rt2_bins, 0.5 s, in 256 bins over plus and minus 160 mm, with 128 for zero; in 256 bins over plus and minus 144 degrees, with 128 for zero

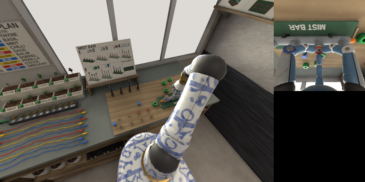R 432 -355 850, 14 0 -99, 50 86 7, 19, tips 0 -19 132, 14 8 133, -15 8 133. Base. Camera 14 125 1515, 62 -22 -75, -34 -94 0

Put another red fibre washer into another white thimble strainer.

0 127 129 126 128 128 128 222 128 126 129 131 129 129 126 129 129 128 128 128
